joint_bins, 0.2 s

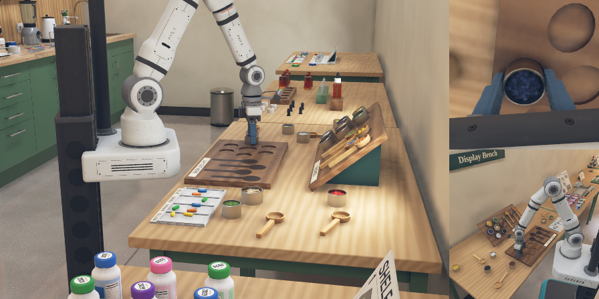R joints -15 23 131 0 25 19, 434 99 36, 0 0 -100, -6 -100 0, 47. Torso joints 474. Base. Camera 57 -1883 541, 13 96 -26, 99 -14 -1

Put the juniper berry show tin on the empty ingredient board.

128 128 128 128 128 128 143 128 128 128 128
